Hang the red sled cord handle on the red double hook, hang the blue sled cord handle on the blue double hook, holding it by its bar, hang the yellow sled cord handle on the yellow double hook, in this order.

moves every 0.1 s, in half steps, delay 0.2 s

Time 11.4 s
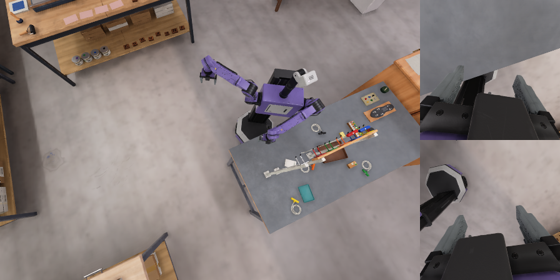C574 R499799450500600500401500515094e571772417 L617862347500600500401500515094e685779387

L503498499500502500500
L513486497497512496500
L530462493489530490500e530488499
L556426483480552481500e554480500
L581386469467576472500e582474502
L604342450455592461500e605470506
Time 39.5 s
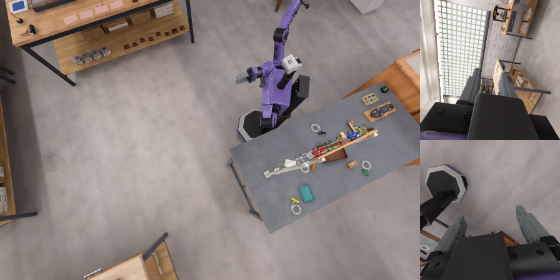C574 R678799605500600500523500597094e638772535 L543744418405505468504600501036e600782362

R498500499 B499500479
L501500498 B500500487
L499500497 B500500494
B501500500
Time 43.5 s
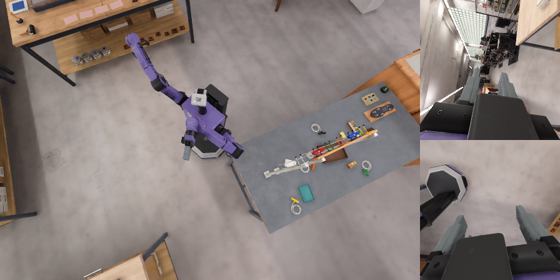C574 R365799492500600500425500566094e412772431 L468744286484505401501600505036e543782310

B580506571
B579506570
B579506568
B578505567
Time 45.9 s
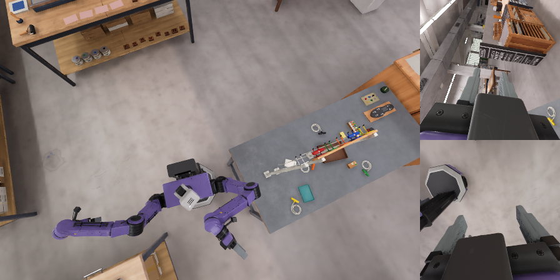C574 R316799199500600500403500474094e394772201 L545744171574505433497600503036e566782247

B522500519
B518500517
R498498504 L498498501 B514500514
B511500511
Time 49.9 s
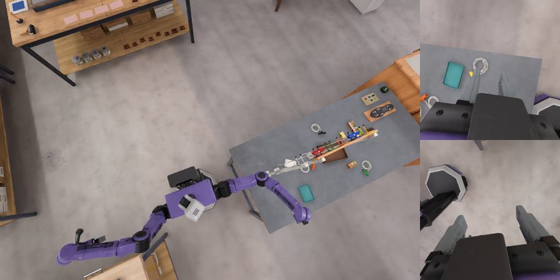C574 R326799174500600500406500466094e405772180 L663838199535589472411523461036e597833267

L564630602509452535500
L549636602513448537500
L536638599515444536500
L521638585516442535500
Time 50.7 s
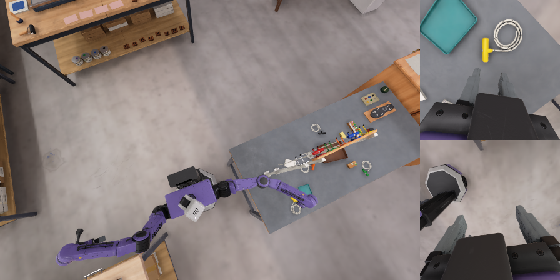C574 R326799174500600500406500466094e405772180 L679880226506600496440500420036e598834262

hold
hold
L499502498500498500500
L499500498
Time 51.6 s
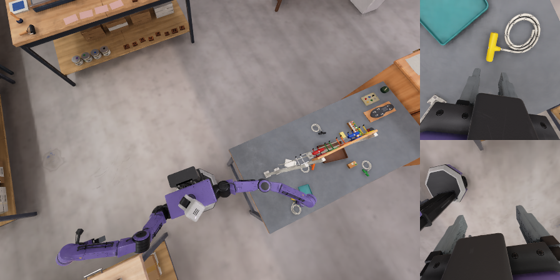C574 R326799174500600500406500466094e405772180 L679887229500600500450500413036e599833256

L501570502
L499572503
L499564503
L499554503
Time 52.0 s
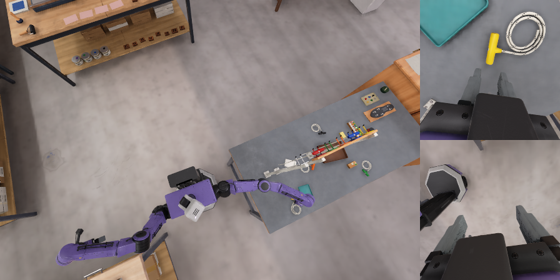C574 R326799174500600500406500466094e405772180 L678894229500600500450500414033e599835256

L501550502
L500544500
L500538500
L500526500
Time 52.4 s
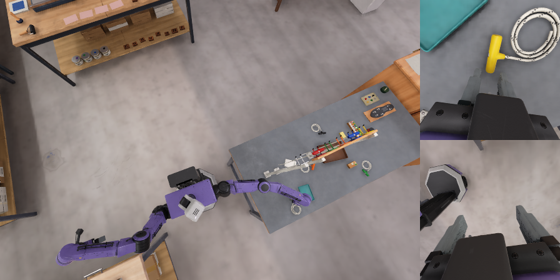C574 R326799174500600500406500466094e405772180 L678904230500600500450500413033e599837255

hold
hold
L500500500500500500467
hold
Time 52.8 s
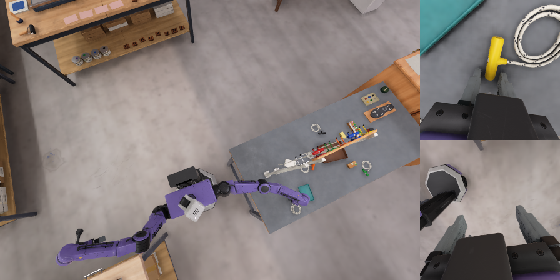C574 R326799174500600500406500466094e405772180 L678909229500600500450500414033e599839254

hold
hold
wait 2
L500482500502500496500
L503460501502502492500
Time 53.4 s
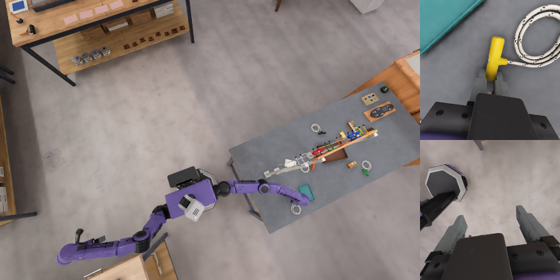C574 R326799174500600500406500466094e405772180 L678909229500600500450500414016e599839254

L504424502504504485500
L504392502507506478500
L507362503511506473500
L509342503515506468500
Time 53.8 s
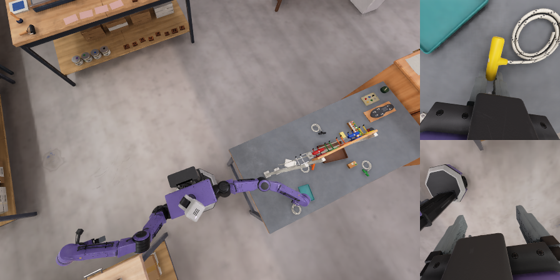C574 R326799174500600500406500466094e405772180 L679902230504600501449503414016e599837258

L512332504517506464500
L513326505520508462500
L512324507522508461500
L512322507524508460500
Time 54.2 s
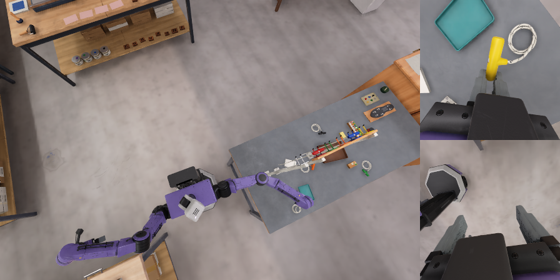C574 R326799174500600500406500466094e405772180 L680878230521597507447518417016e597838268

L510322508527510458500
L507320507530510458500
L506320508533510456500
L501318509536510454500
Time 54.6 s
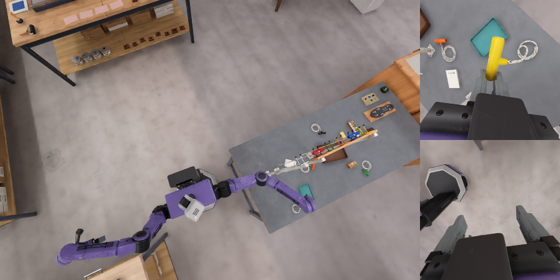C574 R326799174500600500406500466094e405772180 L682851231542589517449539423016e597836268

L496318508541512453500e500472483
L487316509544512451500
L476320511548512450500
L463322513552512448500
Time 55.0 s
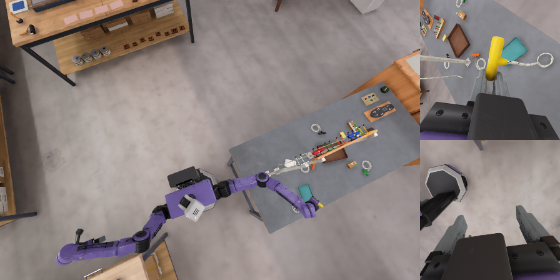C574 R326799174500600500406500466094e405772180 L682823232563572529458563435016e597830266

L446328513555512449500
L427334513556512450500
L408346514554512454500
L392356515550512459500
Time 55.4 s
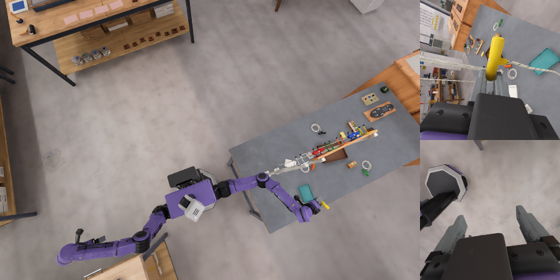C574 R326799174500600500406500466094e405772180 L677795234582543539475587458016e597828265

L380370516546512464500
L370382515542512469500
L363392515535512474500
L358400514530514477500
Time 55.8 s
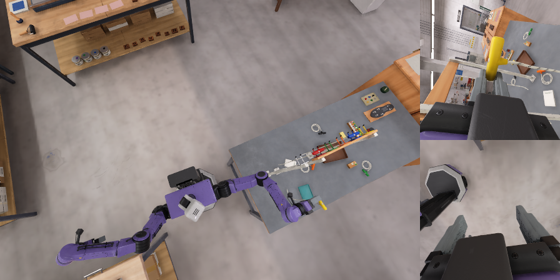C574 R326799174500600500406500466094e405772180 L660773237591513540493598483016e597830268

L354406512525516480500
L354412512522518483500
L361420509517518486500e498466487
L375430507512520489500e497458481
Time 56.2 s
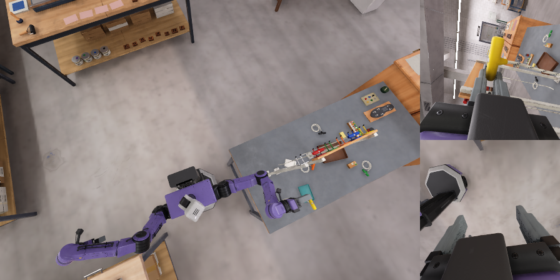C574 R326799174500600500406500466094e405772180 L638758240594495533505600499016e596829269

L400448502507520493500
L430462499504520495500
L458478499502514496500
hold
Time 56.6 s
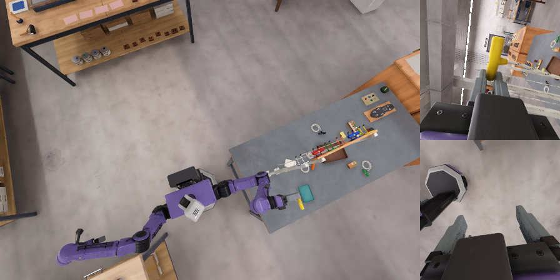C574 R326799174500600500406500466094e405772180 L619747241597488523512599504016e596823267

hold
hold
hold
hold
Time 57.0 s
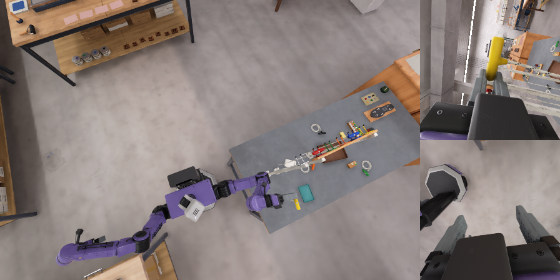C574 R326799174500600500406500466094e405772180 L616745241597486518513599504016e595821266

E505500
E524500
E555500
E587500
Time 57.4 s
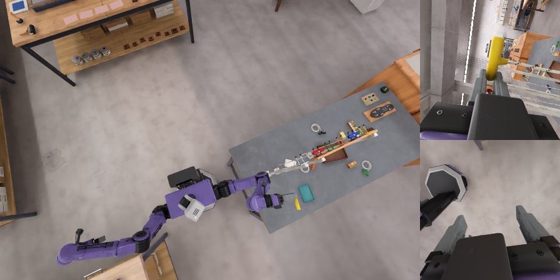C574 R326799174500600500406500466094e405772180 L616745241597486518513599504016e595821266

E607500
E607500
E585500
hold
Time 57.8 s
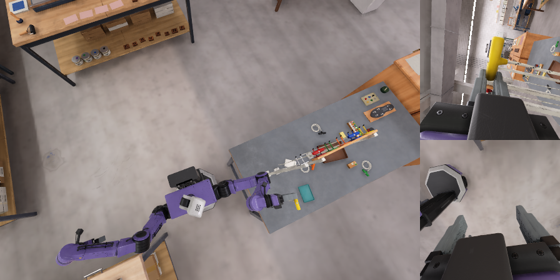C574 R326799174500600500406500466094e405772180 L616745241597486518513599504016e595821266

hold
hold
hold
hold
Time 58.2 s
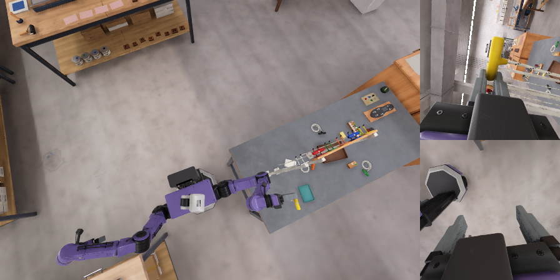C574 R326799174500600500406500466094e405772180 L616745241597486518513599504016e595821266

hold
hold
hold
hold
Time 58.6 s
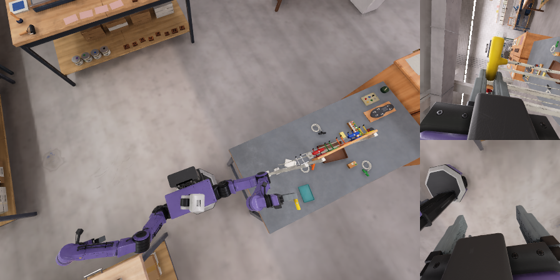C574 R326799174500600500406500466094e405772180 L616745241597486518513599504016e595821266

hold
hold
hold
hold
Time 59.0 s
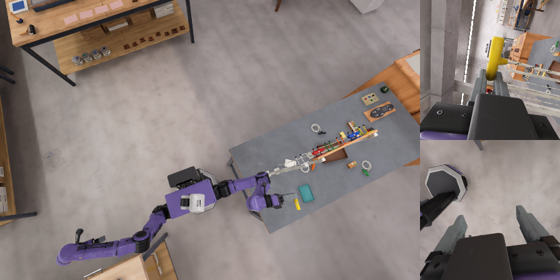C574 R326799174500600500406500466094e405772180 L616745241597486518513599504016e595821266

hold
hold
hold
hold
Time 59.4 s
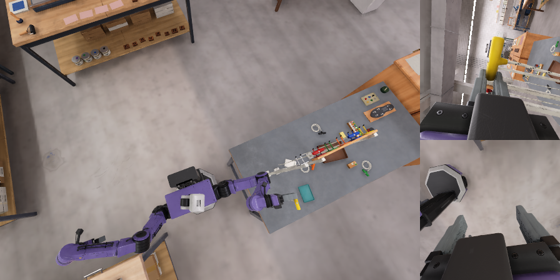C574 R326799174500600500406500466094e405772180 L616745241597486518513599504016e595821266

hold
hold
hold
hold
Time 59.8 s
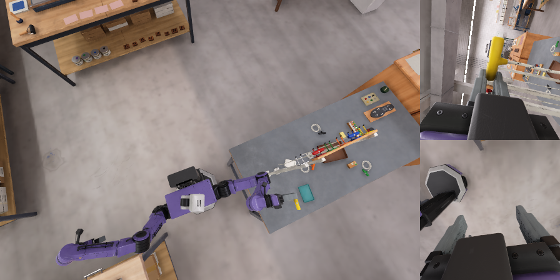C574 R326799174500600500406500466094e405772180 L616745241597486518513599504016e595821266

hold
hold
hold
hold
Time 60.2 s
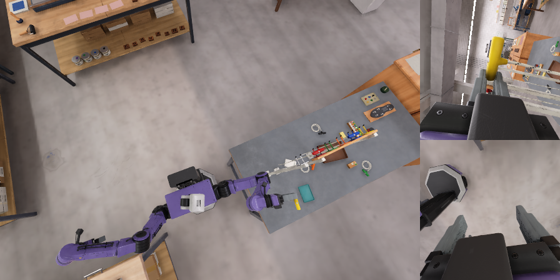C574 R326799174500600500406500466094e405772180 L616745241597486518513599504016e595821266

hold
hold
hold
hold
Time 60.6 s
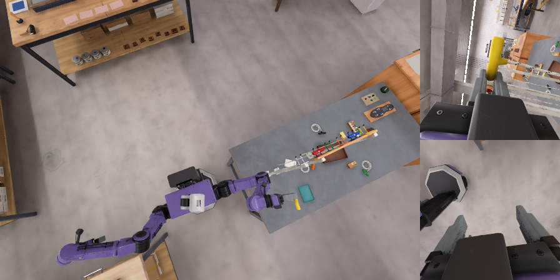C574 R326799174500600500406500466094e405772180 L616745241597486518513599504016e595821266

hold
hold
hold
hold
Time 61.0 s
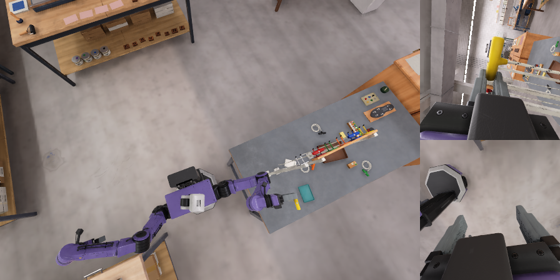C574 R326799174500600500406500466094e405772180 L616745241597486518513599504016e595821266

hold
hold
hold
hold
